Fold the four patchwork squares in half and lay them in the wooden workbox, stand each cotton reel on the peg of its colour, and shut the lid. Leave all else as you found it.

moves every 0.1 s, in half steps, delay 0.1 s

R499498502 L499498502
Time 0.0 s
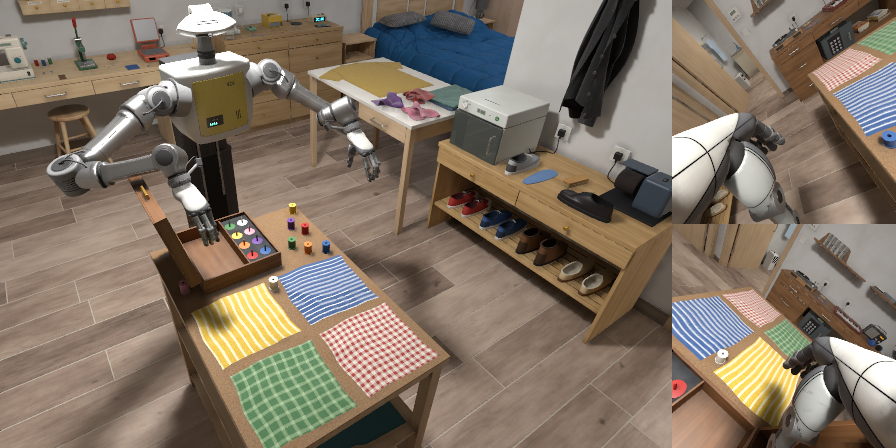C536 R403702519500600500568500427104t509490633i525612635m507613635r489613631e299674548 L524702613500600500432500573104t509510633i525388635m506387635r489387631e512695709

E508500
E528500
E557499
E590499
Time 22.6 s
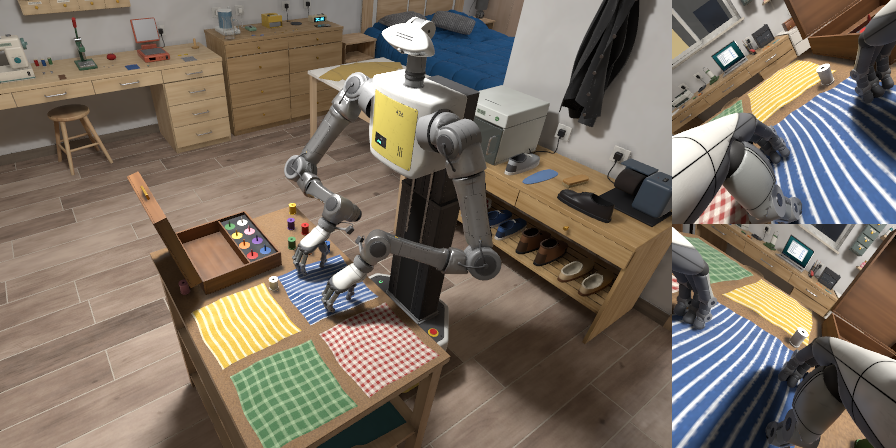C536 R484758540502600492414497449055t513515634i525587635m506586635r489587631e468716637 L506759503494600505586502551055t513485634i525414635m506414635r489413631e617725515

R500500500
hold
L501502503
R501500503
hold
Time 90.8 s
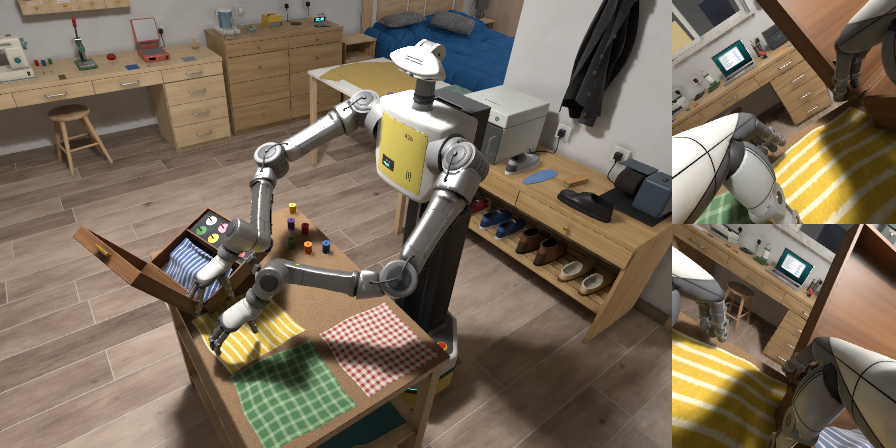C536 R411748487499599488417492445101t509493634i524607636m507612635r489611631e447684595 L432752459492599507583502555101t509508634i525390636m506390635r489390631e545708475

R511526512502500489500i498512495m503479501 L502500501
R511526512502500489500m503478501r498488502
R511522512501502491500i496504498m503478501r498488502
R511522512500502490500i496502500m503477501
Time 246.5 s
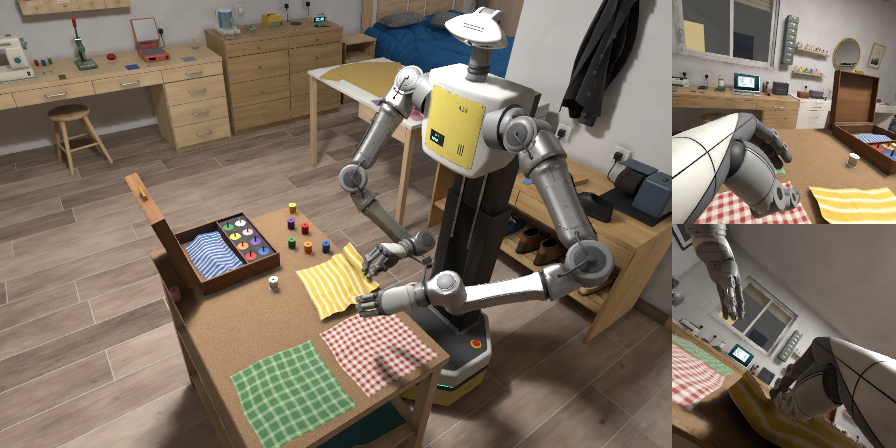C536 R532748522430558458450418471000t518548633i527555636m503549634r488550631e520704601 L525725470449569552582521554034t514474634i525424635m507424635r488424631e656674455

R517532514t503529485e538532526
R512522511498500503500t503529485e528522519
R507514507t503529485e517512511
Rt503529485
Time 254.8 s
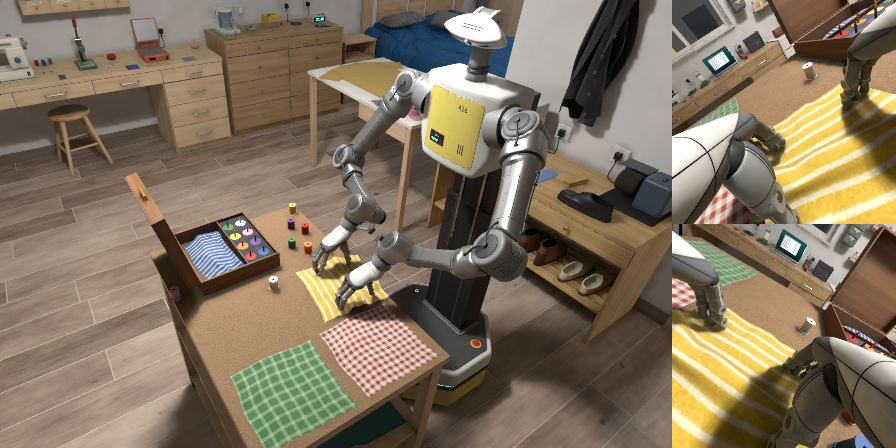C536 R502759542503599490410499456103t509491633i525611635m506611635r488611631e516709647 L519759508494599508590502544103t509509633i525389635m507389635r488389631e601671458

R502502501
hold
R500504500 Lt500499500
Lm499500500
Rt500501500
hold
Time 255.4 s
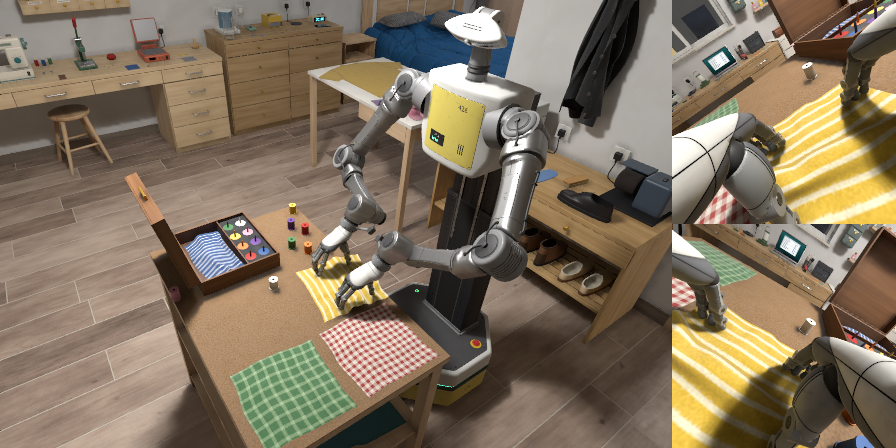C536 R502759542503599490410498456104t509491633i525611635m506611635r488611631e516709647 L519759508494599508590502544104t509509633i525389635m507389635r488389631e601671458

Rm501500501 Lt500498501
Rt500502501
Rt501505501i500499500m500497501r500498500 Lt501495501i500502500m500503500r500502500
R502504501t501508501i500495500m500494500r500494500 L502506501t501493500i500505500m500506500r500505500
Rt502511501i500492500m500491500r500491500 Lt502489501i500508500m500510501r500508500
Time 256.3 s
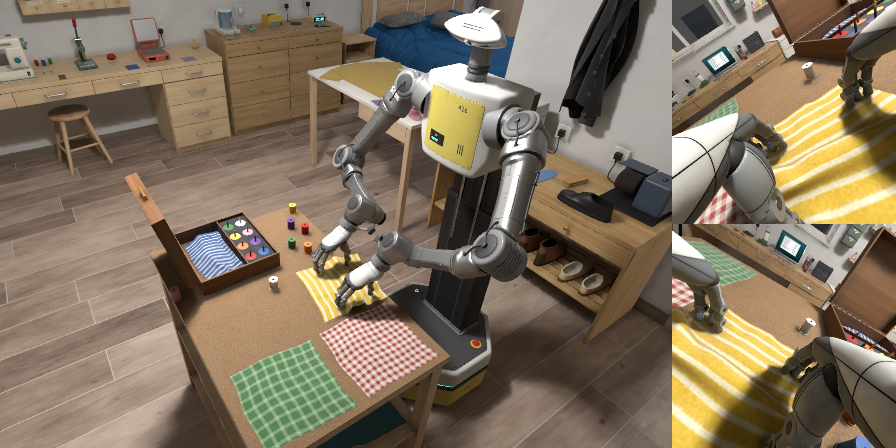C536 R502759542503599490410498456087t510499633i525601635m507606635r489601631e516709647 L519759508494599508590502543093t510504633i525399636m507391635r488398631e601671458

Lt502462498i499515500m500514500
Rt500504501m500499501r500499500 Lt502466496i500510499m500510500r500503500
Rt501515501i500493501m500496501r500496500 L497506498t502468493i500512497m500513499r500506500
Rt501525500i500487501m500493501 Lt501479495i500512497m500516499r500509500
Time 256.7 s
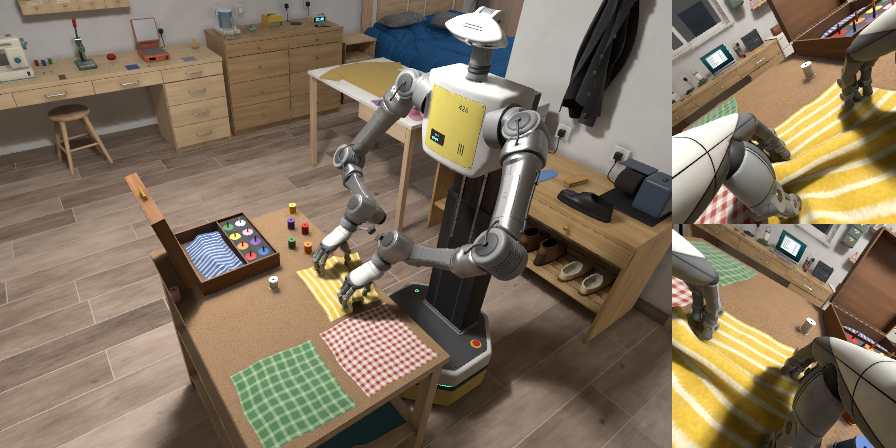C536 R502759542503599490410498456084t511501634i525599635m507603635r489599631e516709647 L519759508495599509590501543044t515473633i524418636m507407635r488401631e601670457

Rt501526499m500493500 L502504501t499498499i500507498m500515500r500511500
Rt501520499i500494499m500493500r500498500 Lt497507502i500501500r500511500
R501504503t500512499i500497499m500491500r500495500 L505506503t498508503r500511500
Rt500507499i500497499m500491500r500492500 Lt498507502i501498501r500511500
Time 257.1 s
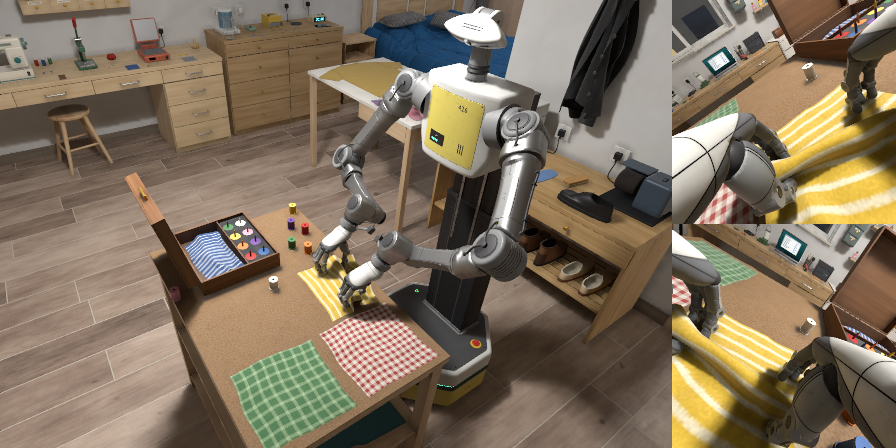C536 R502759542503599490410499456058t513518634i525586636m507599635r489595631e516709647 L519759508493599508590502543028t516466631i524427634m507417635r488415631e601671458

Rt499502500m499490500r500490500 Lt498505502r500511500
R503504502t499500500r500492500 Lt499504501i501498500
Rt499499500r500495500 Lt499504501i500499500
R503506502m500494500r500497500 L505508503r500502500
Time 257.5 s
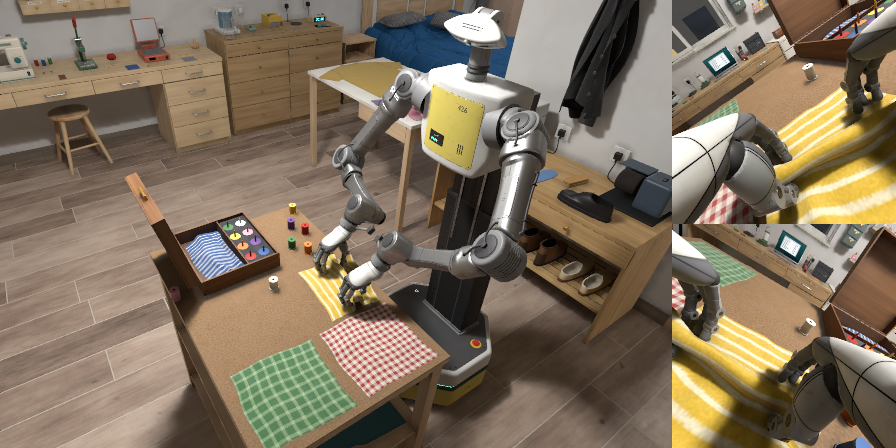C536 R502759542503599490410498456050t514522634i525584635m507594635r489584631e516709647 L518759508493599508590503543032t515470633i525425635m507418635r488427631e601671458

Rt499498500
Li500499500m500505500
Rt499497500r500499500 Lt499505500
Ri500501500
Rt499500500i500499500 Lt499502500i500501500
Rt500511498i500493499m500492499 Lt500490498i499507499m499508499
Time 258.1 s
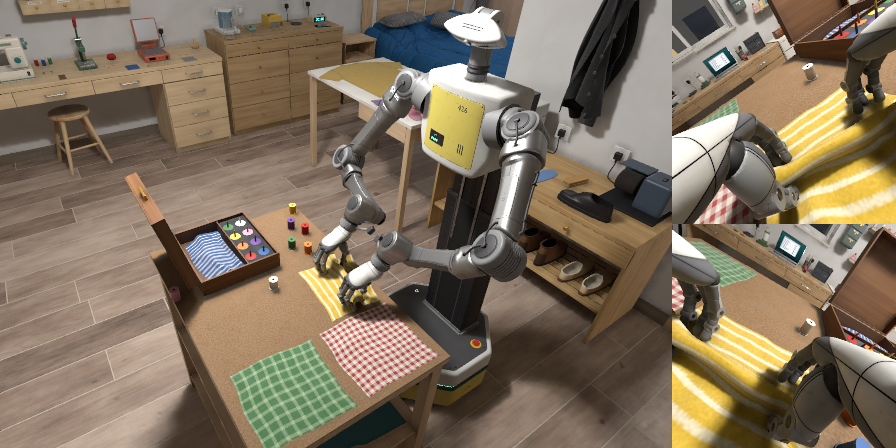C536 R502759542502599490410498456051t514521633i525584635m507593635r489581631e516709647 L518759508493599508590503543035t515472633i525424635m507418635r488428631e601671458

Rt501523495i499486498m500488499 L508506503t502478494i499513497m499512498
Rt503531491i499483496m499485498 Lt503471490i499516495m499514497
Rt502524492i499486497m499484498r500497500 Lt501478492i499512496m500514497r500501500
Rt500515495i499490498m499485498r500494500 L503504502t500488495i499508498m500510498r500503500
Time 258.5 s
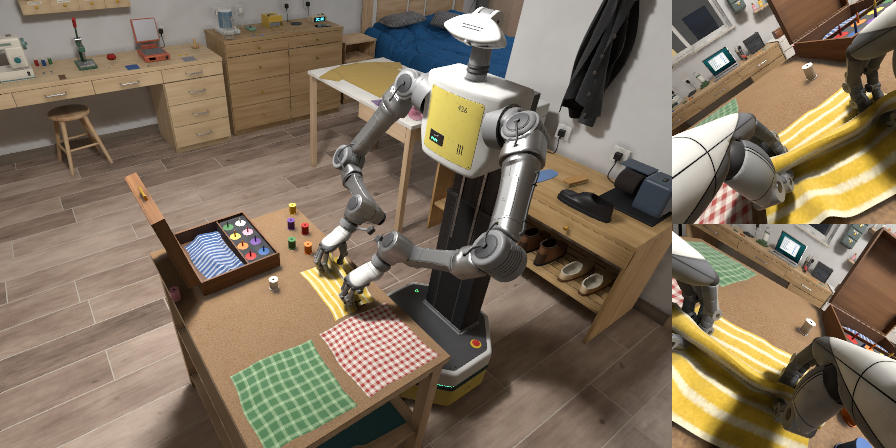C536 R502759542502599490410498456014t518546628i524568632m507585634r489581631e516709647 L519759508493599508590503543003t519451627i524437632m506427633r488428631e601671458

Rt499507499i500493499m500488499r500492500 L503504502t499489496i499509498m500508499r500505500
Rt499508498i500491498m500490499r500493500 Lt500488495i499511497m500507499r500506500
Rt499509497i499489497m500491499r500493500 L503506502t500487495i499512497m500507499r500507500
R503504502t499510496i499488497m500491499r500494500 Lt500486494i499513496m500508498r500507500
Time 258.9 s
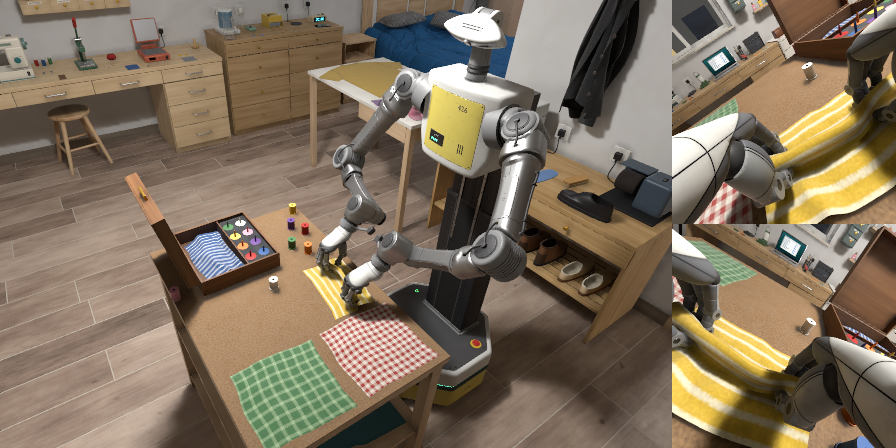C536 R502759542503599490410498456001t519551627i524565633m507573633r489573631e516709647 L519759508493599508590502543000t519450628i524437633m506433633r489430632e601671458

Rt500511495i499487496r500494500 Lt500485493i499514495r500507499
Rt500513494i499486495m500496499r500493500 Lt501484493i498514495m499509498r500507499
Rt500514494i498485495m500495499r500494498 Lt501483492r500506499
Rt500514494r500493498 Lt501483492i498515494m499509497
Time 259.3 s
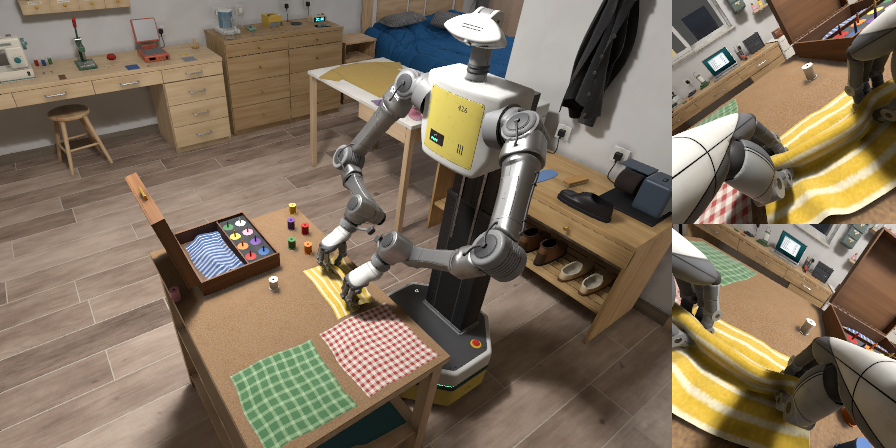C536 R502759542502599490410498456000t519552628i525564634m507566633r489571632e516709647 L518759508493599508590503543000t519450629i524437634m506435634r489436632e601671458

Rt500514493i498484494 Lt501483492i498516494m500509497r500503500
Rt501515493i498483494m499495499 Lt501482492
Rt501516493r500498500 Lt501482492
R503500502t501516493m499494499r500498500 L508504503t501482491i498517493m500510497r500503499
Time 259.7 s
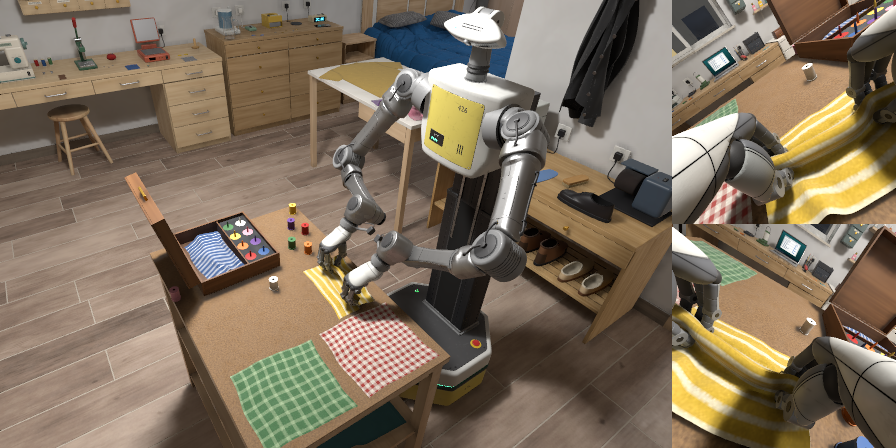C536 R502759542503599490410498456000t519552629i525564635m506565633r489565630e516709647 L518759508493599508590503543000t519450630i524437635m506435634r489438632e601671458

R503498502t501517492i497482493m500493498 L508502503t501482491
Rt501517492r500498500 Lt501481490
R502498501t501517491 L503502502t501481490i498518493
R502496501t501515493i498482493m500494498 L503500502t501481490r500502500
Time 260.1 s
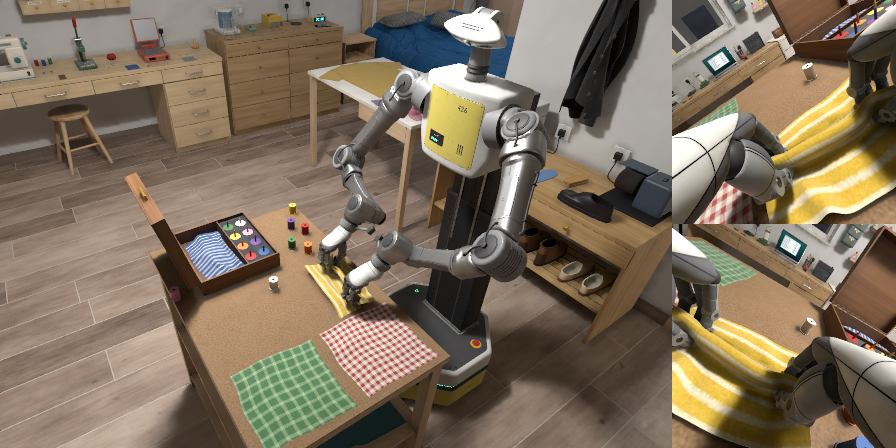C536 R502759542503599490410498456000t519552629i525564635m506564634r489562630e516709647 L519759508494599508590502543000t519450630i524437635m507436635r489439632e601671458

Rt500512494i498484494m500495498r500499500 Lt501481490m499510496
R502494501t499504498i498488496m500497499 L504496501t501480490r500502500
R502490501t499502500i498490497m500498500r500501500 L504494501t501480490i498518493
R501484503t499502500 L502486501t502480490
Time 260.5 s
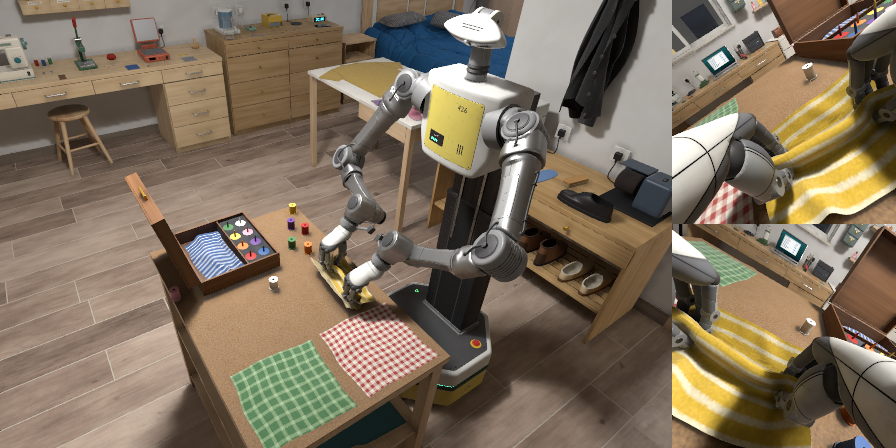C536 R502758542503599490410499456000t519551630i525564635m506564634r489561630e516709647 L519758508494599509590502543000t519450630i524437635m506437635r489441632e601671457

R499478502t499503500 L500480500501498498500t501486494i499515494m500507497
R497468501t499505499m500498499 L501468498t500494498i500510497m500505499r500501500
R497458498499498497500t500505498i499491497 L499458497501498498500t499496499i499509497m500504499e492468487
R493448496501498496500t500506498i499490497m500498499 L497448498502498497500t499495498e487458487
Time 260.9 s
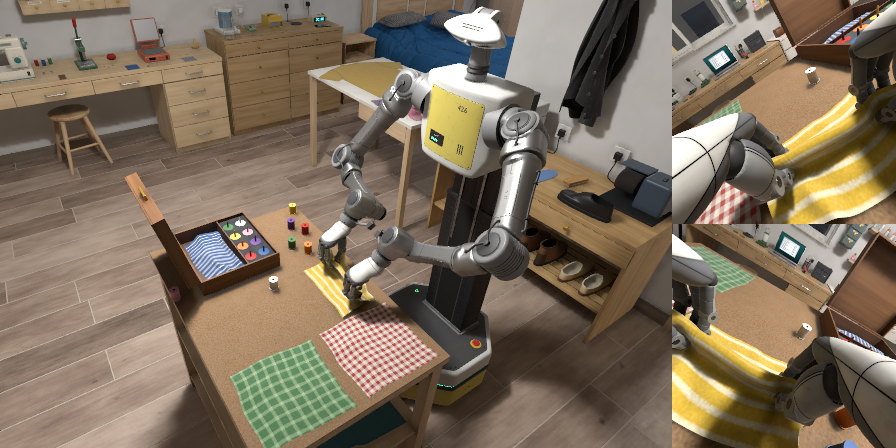C536 R502754542503599490410498456000t519550631i525563635m506563634r489562630e515708647 L519754508494599509590501544000t519451631i525438635m506438635r489442632e601668456

R489440495503498495500t500506498 L493442496503496495500t500494498m500504498r500501500e486454485
R485438494503496495500t500506498 L491440496504496493500t500494498i499509497e483454489
R480440494503494495500t500507497m500497499 L486440495503496492500t500494498e481452489
R477438492504494493500t500507497 L483438493503494492500t500494498e477446492
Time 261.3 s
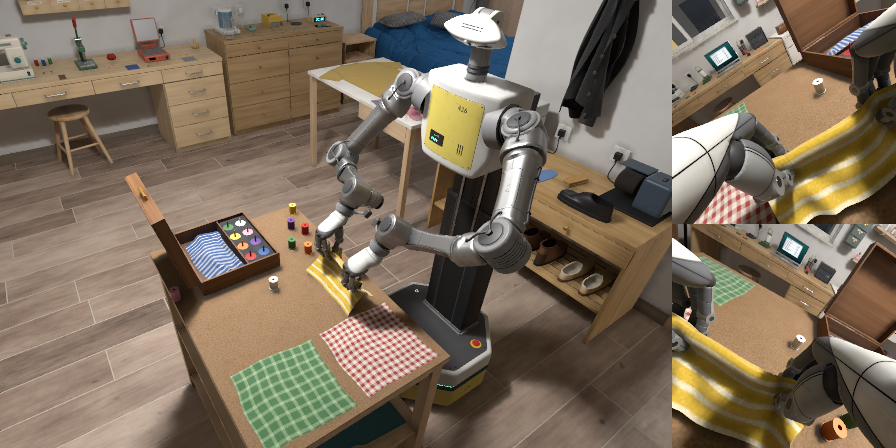C536 R499741540507599491411503454000t519549632i526562636m506563634r489562630e510705644 L517742507498599512588496547000t518452631i525438635m506438635r489443632e599659453

R474440492504494493500t500507497 L482440495503494492500t500494498
R472442491504494493500t500507497e460462480 L478440493503494492500t500494498
R471444490504494493500t500507497e459462479 L476442493503494492500t500493498
R467444488504494491500t500509497i498490496e461462476 L472444491504496493500t500493498
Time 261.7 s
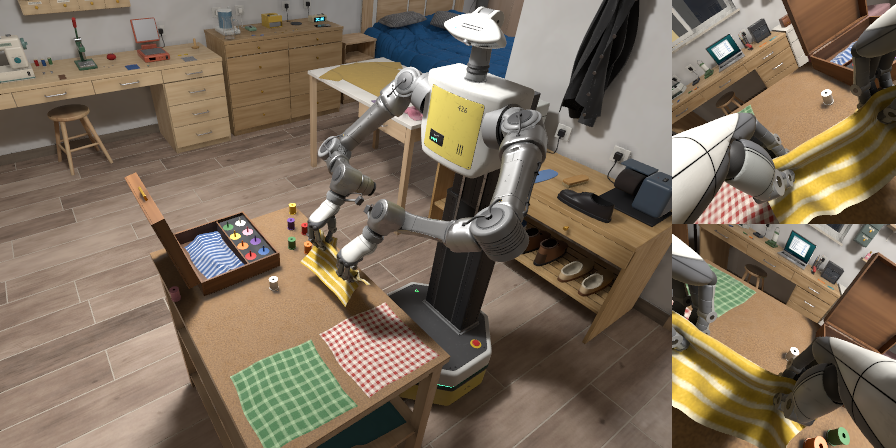C536 R494729538513599495414508450000t518549632i526562636m507562634r489562630e502698641 L513729505503599514586491550000t518452631i525439635m506438635r489443632e595649452

R466446486504496491500t500507497e465462476 L472448488506496492500t500493498m500504498
R461448486506496492500t500507497 L468448486506494492500t500493497r500501499
R460454485504494493500t500507497 L466452486503494492500t500493497m500505498
R462460484504496493500t500507497 L467460488503496492500t500493497
